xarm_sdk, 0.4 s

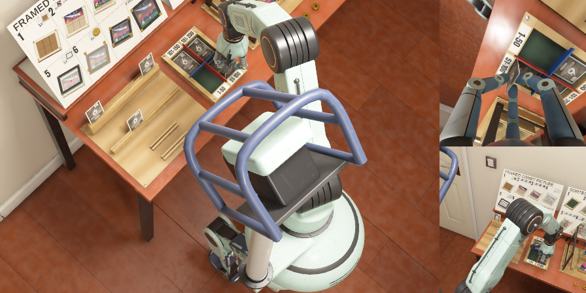R 410 -143 73, -9 -2 -100, 99 14 -9, 12, tips 0 -15 146, 11 7 146, -12 7 146. Base. Camera -124 543 1675, 20 -29 -94, -63 -77 10
arm.set_servo_cartesian([410.4, -142.9, 73.0, -174.6, 0.4, 98.0])
arm.set_gripper_position(72)
arm.move_thumb(0.0, -15.4, 146.2)
arm.move_index(11.2, 6.8, 146.0)
arm.move_middle(-11.5, 7.1, 145.7)
base.move(0.0, 0.0, 0.0)

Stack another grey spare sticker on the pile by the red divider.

arm.set_servo_cartesian([414.4, -142.3, 72.0, -172.6, 0.3, 98.3])
arm.set_gripper_position(102)
arm.move_thumb(0.0, -17.2, 146.2)
arm.move_index(14.0, 8.0, 146.1)
arm.move_middle(-13.7, 7.8, 146.3)
base.move(0.0, 0.2, 0.0)
